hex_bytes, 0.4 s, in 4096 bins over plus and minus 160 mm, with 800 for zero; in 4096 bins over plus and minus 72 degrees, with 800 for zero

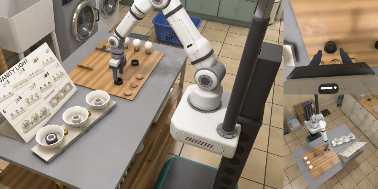R -113 952 1297, 0 100 0, 39 0 92, 59. Base. Camera 1015, 1 64 77, 100 -2 0

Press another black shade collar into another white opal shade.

80B7F593280080080075F800800800
